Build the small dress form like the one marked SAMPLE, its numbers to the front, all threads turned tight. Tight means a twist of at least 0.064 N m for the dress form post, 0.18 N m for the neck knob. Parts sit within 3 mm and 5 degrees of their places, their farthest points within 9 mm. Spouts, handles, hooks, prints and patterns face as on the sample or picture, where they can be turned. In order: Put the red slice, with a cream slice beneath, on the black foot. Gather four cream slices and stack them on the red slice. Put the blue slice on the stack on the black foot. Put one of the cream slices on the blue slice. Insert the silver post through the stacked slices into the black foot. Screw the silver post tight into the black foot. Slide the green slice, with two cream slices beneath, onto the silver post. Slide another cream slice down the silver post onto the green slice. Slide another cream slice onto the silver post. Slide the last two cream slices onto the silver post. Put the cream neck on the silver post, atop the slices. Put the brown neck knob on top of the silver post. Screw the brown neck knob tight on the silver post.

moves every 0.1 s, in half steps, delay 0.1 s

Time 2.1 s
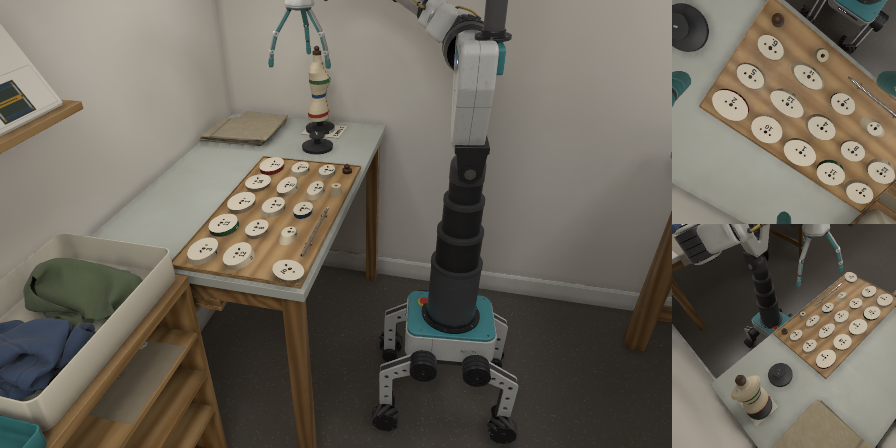C533 R472604641499600500486500401175t500404700i583548700m417548700e532554703

R502440498e500452500
R502444496e498454500
R502442496e498454500
R502442496e498454500
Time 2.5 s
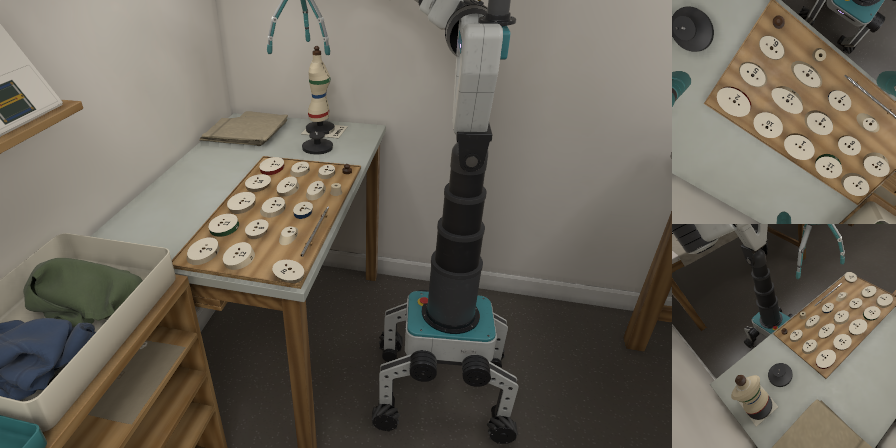C533 R472594641500600500486500401175t500404700i583548700m417548700e531546703

R502444498e498456502
R502444498e498456502
R502444498500500498500e498456502
R502446498e498456502
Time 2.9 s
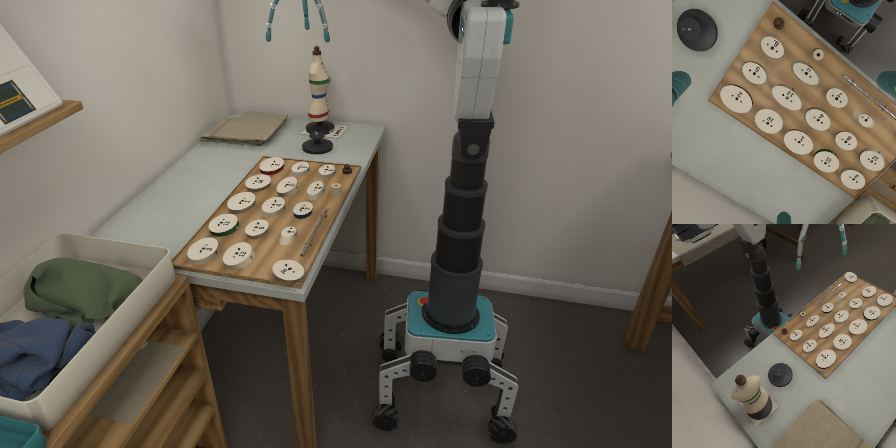C533 R472585641499600500486500401175t500404700i583548700m417548700e531538702

R502446496e498458502
R502446496e498460502
R502448496e496464504
R502456498e496466506
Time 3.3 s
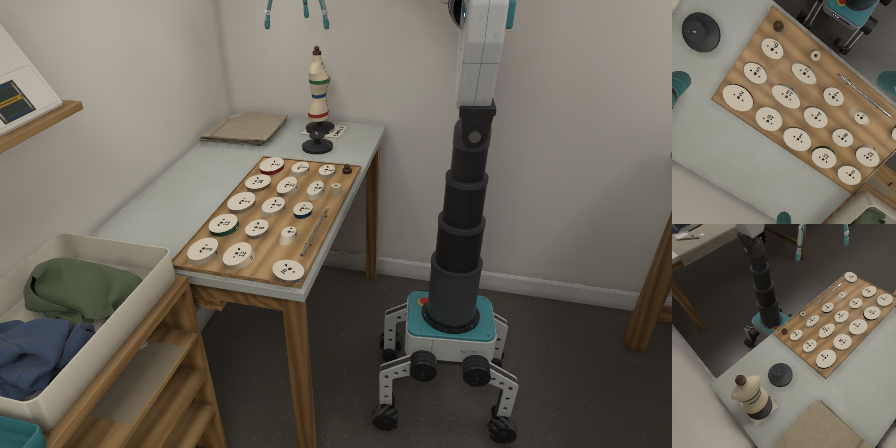C533 R472577641500600500486500401175t500404700i583548700m417548700e530531702

R502466498e498476506
R502476498e498488506
Re498500504
hold
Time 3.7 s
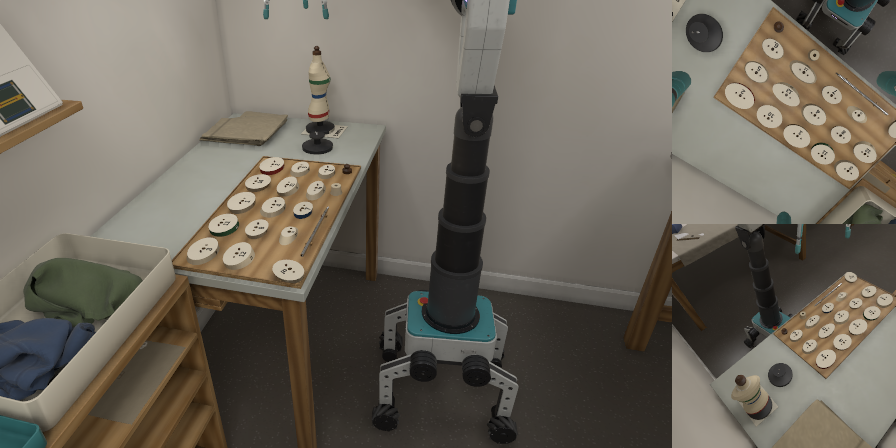C533 R472572641500600500486500401175t500404700i583548700m417548700e529528702

hold
hold
hold
B502504500
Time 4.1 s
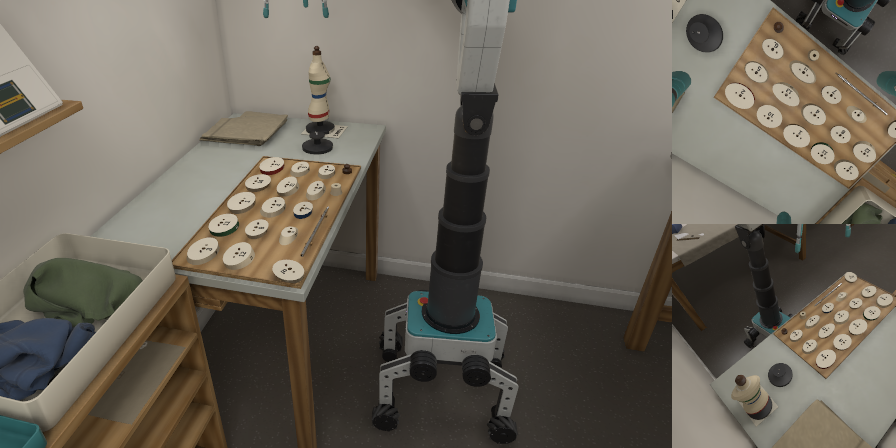C533 R472572641500600500486500401175t500404700i583548700m417548700e529528702

B506514500
B511526500
R497498482502500500500 B515537500
B519546500
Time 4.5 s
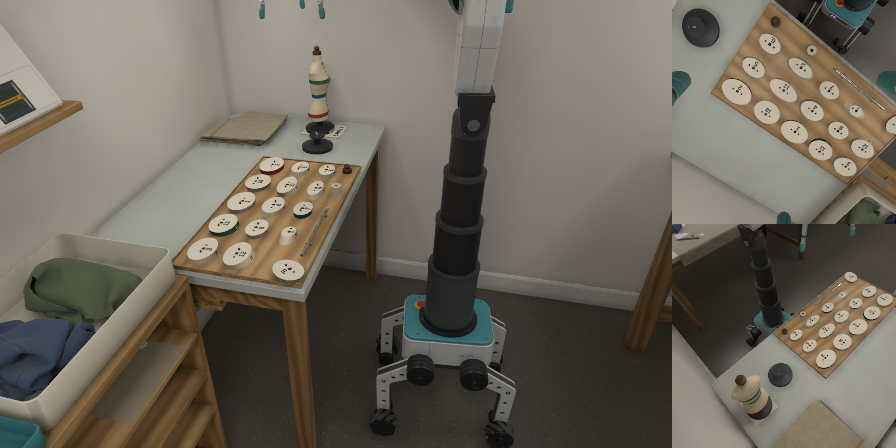C533 R467572634500600499486499401175t500404700i583548700m417548700e522527692

B522552500
B524556500
B524558500
B524557500
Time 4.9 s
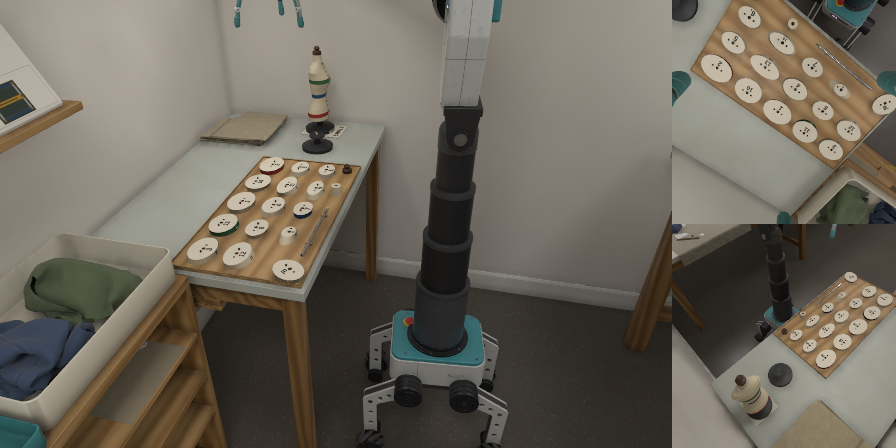C533 R453572608500600500486500401175t500404700i583548700m417548700e509527669

B523554500
B522550500
B519544500
B515535500
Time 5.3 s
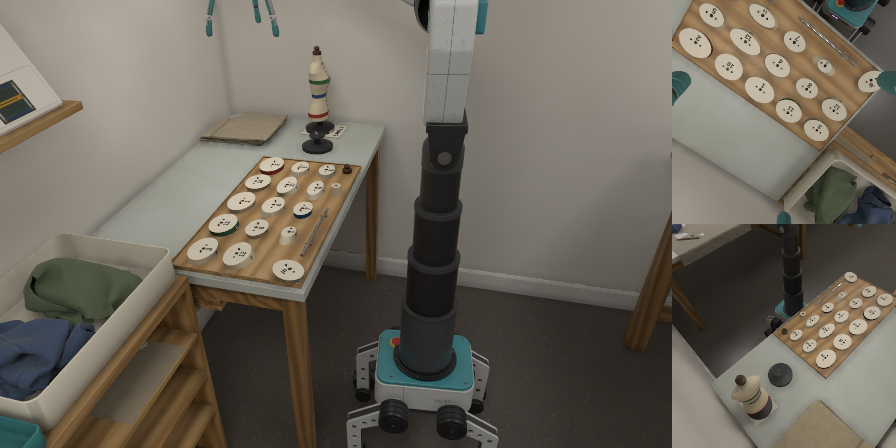C533 R440572588500600500486500401175t500404700i583548700m417548700e498528650

B510525500
B506514500
hold
hold
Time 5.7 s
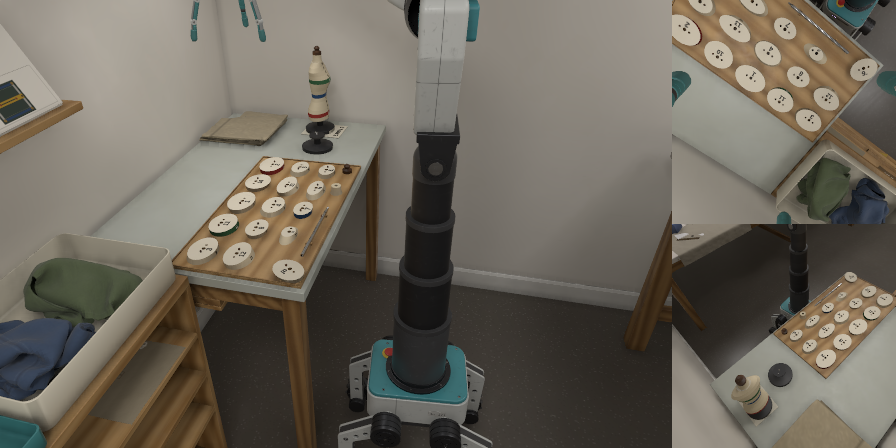C533 R436571580500600500486500401175t500404700i583548700m417548700e494528644

hold
hold
hold
hold
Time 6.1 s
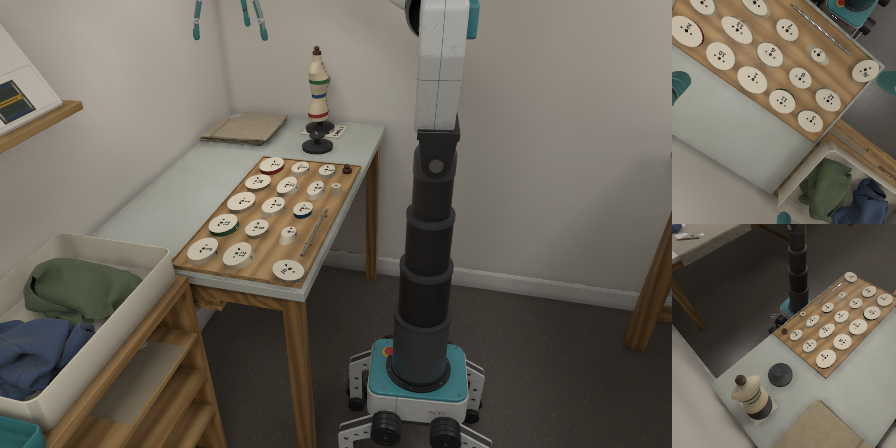C533 R437572584500600499486499401175t500404700i583548700m417548700e494528644

hold
hold
hold
hold
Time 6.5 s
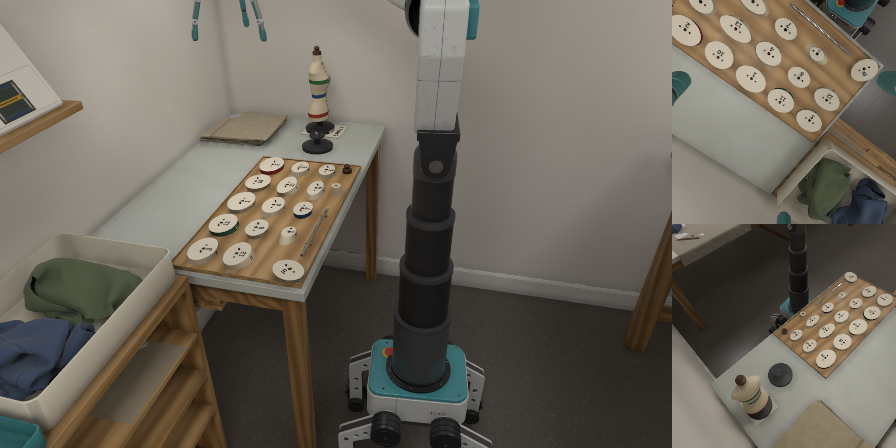C533 R436572581500600500486500401175t500404700i583548700m417548700e493528643

R503522516500492500500t500502500i498499500m502499500e519502519
R504550534500484500500t500508500i493496500m507496500e530512532
R504578556500474500500t500512500i490494500m510494500e541532547
R505596570500468500500t500511500i490495500m510495500e544550553
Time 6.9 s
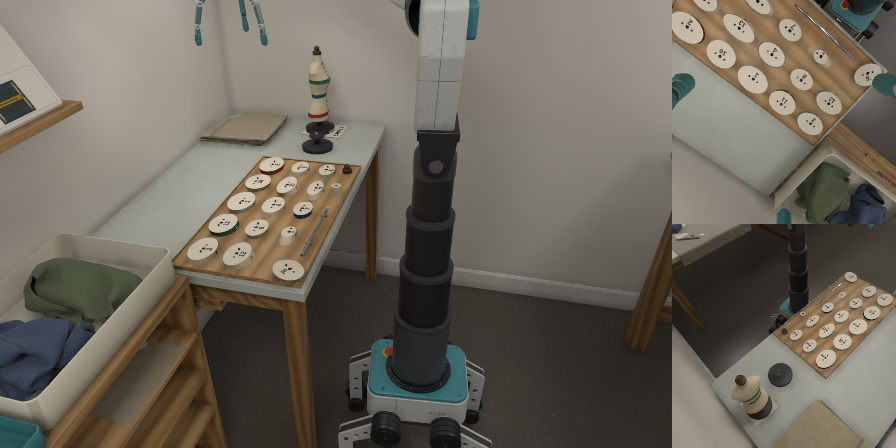C533 R437578586500600500493500400162t500412700i576544700m424544700e497529647

R505608578500466500500t500511500i491495500m509495500e546560555
R505612578500464500500t500511500i491495500m509495500e548562553
R505612578500464500500t500511500i491494500m509494500e549560549
R505612578500464502500t500511500i491494500m509494500
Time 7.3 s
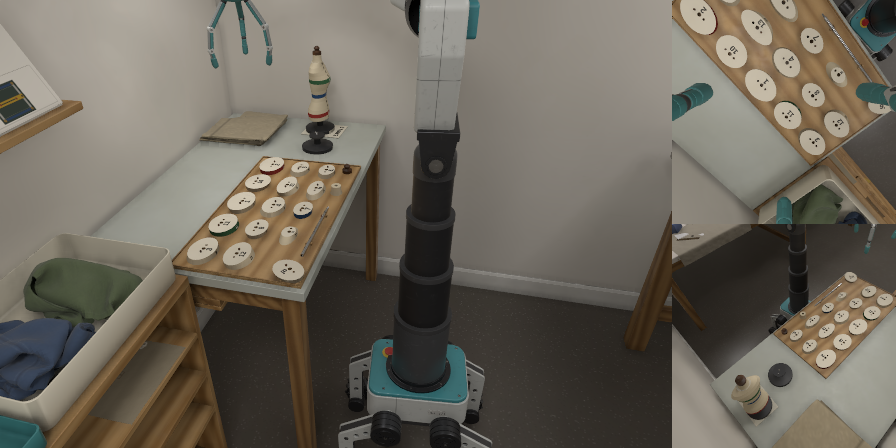C533 R437596600501600500513500401134t500427700i564537700m436537700e504538655

R505612580500464502500t500511500i491494500m509494500
R505612580502462502500t500511500i490495500m510495500
R505612580502462500500t500504500i494497500m506497500
R505612580502464500500t500517499i478488499m522488499
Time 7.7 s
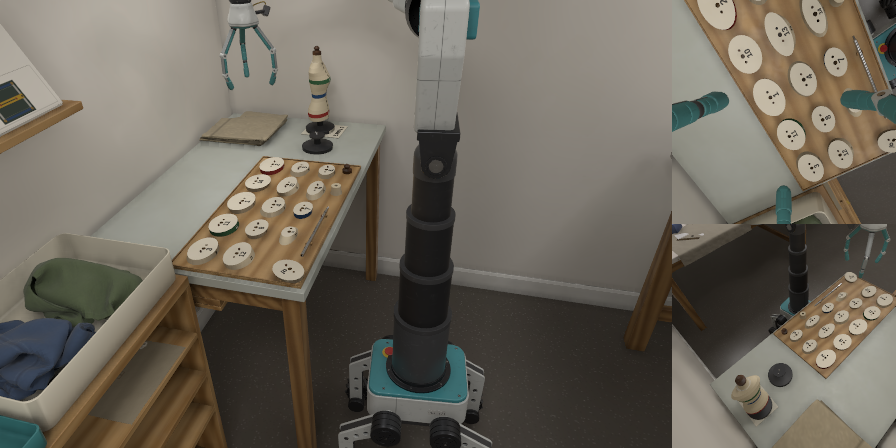C533 R437615613500600500533500406107t500440700i552530700m448530700e512547661

R503612580500464500500t500502500i498499500m502499500
R503612580500464502500t500498500
R503612580500464502500
R505612580500464502500
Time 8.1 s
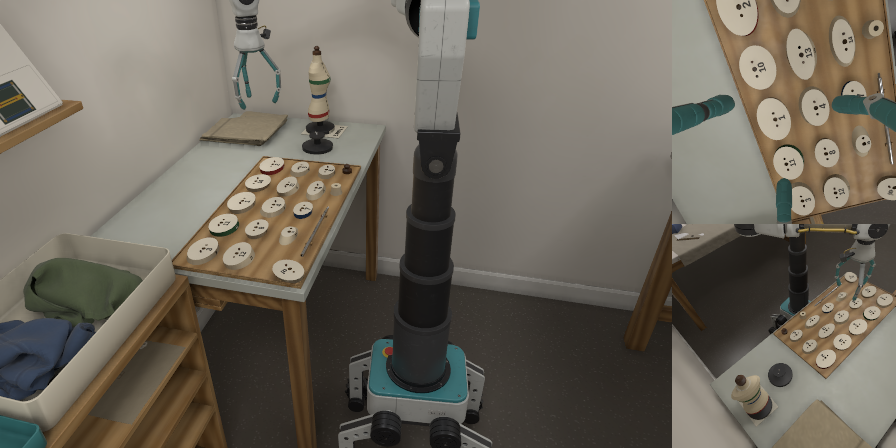C533 R437634627500600500552499415102t500442700i549529700m451529700e517555665

R505612580502462502500
R505612580502462502500
R505610580502462500500
R505610582500464500500
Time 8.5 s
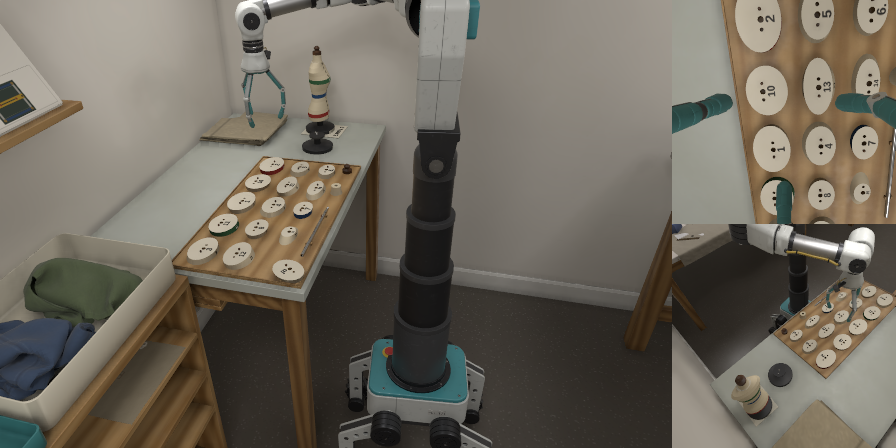C533 R438653640500600500569500427103t500442700i550529700m450529700e521561666

R505610582500464502500
R505612582500464502500
R505612582502464502500
R505612580502464502500
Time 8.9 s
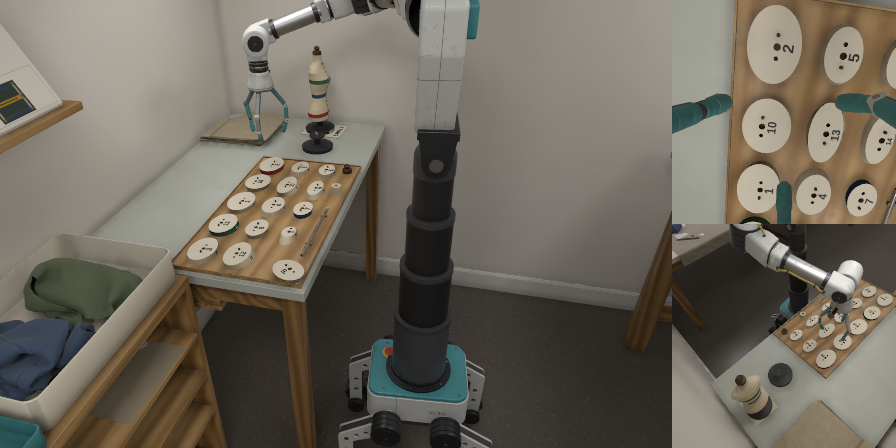C533 R438671654501600499582499443103t500442700i550529700m450529700e521568665

R503612578502464502500
R503608574500464502500
R504600558502472502500
R504584536502482502500e474544478
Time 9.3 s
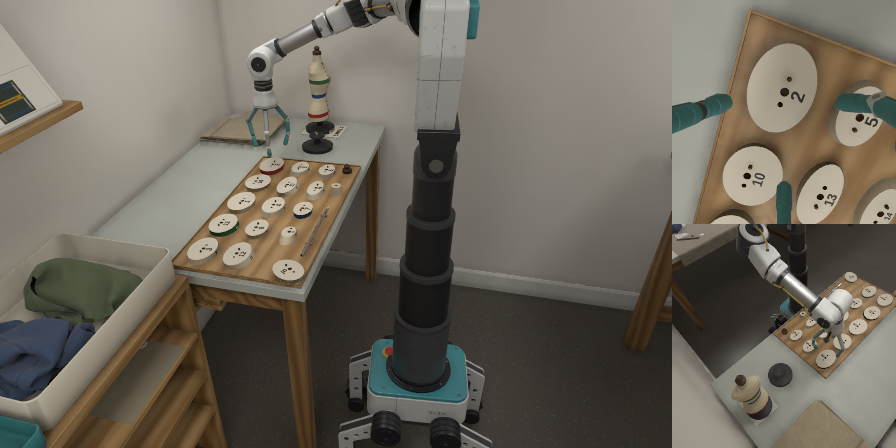C533 R438690666501600499592499460103t500442700i550529700m450529700e518576663

R503554518
R502526506
hold
hold
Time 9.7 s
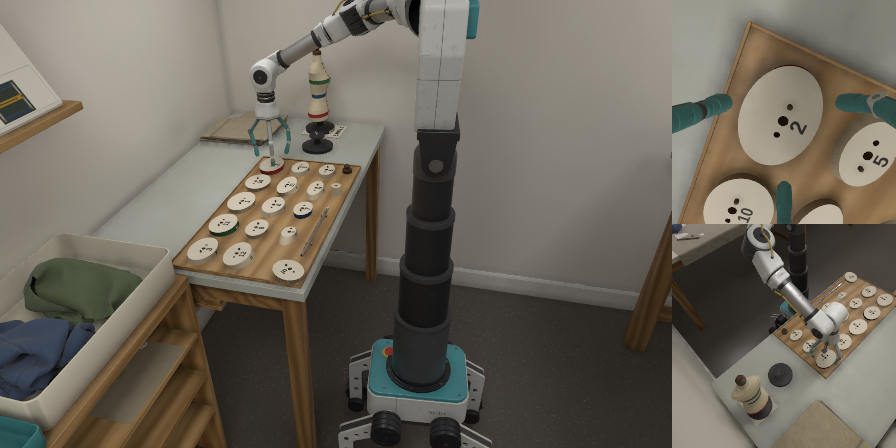C533 R438697669500600500593500463103t500442700i550529700m450529700e516579661

hold
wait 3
R504494494
R503492492
hold
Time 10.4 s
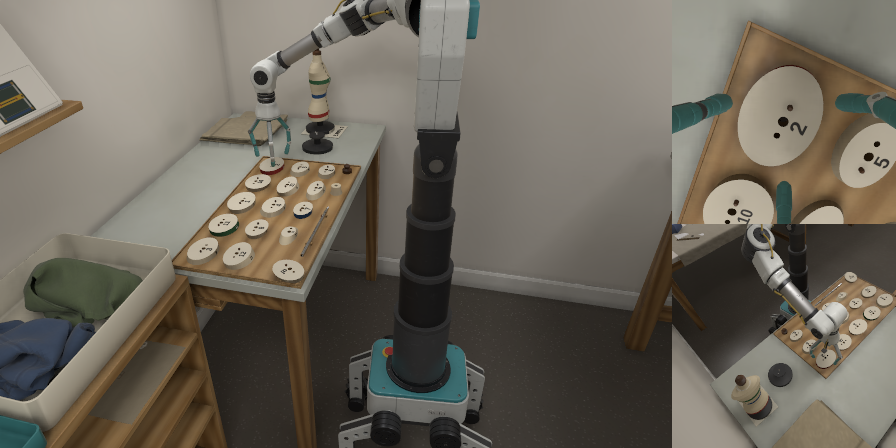C533 R439697669500600500593500463103t500442700i550529700m450529700e516579661

hold
hold
R502516498
R502536498
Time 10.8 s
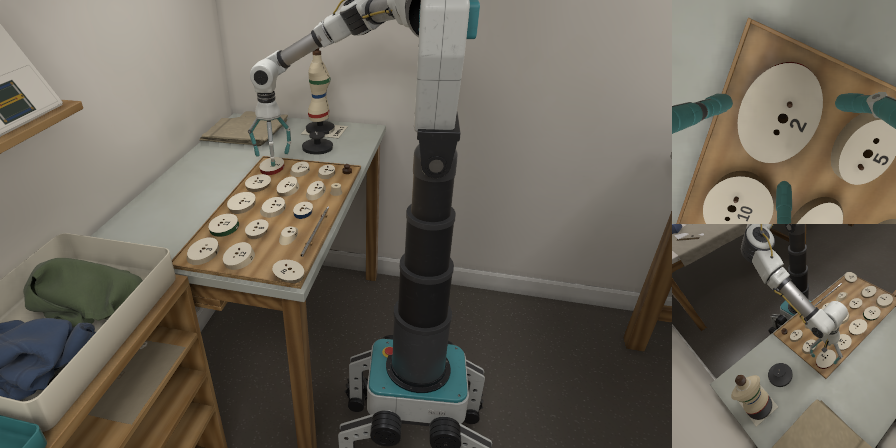C533 R439697668500600500593500463103t500442700i550529700m450529700e516579661

R502548496
R502544496500498500500
R502528498
hold
